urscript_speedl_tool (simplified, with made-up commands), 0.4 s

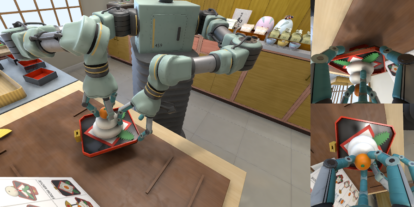R -145 352 370, -1 100 0, 100 1 6, 33, tips 0 -26 146, 30 5 145, -13 13 144. L -56 407 376, -41 91 -2, 51 21 -84, 88, tips 0 55 147, 48 -27 147, -41 -20 147. Base. Camera 515, 3 63 78, 100 -5 0

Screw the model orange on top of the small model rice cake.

right: speedl(in_tool([0.000, -0.003, 0.000, 0.00, 0.02, 0.43]), a=5)
right: rq_move(221)
right: set_thumb([0.002, 0.001, -0.001])
right: set_index([-0.002, 0.005, 0.000])
right: set_middle([-0.002, -0.009, -0.002])
left: speedl(in_tool([0.000, 0.000, 0.000, 0.00, 0.00, 0.00]), a=5)
left: rq_move(77)
left: set_thumb([0.000, 0.000, 0.000])
left: set_index([0.000, 0.000, 0.000])
left: set_middle([-0.011, -0.018, -0.003])
set_base([0.000, 0.000, 0.000])
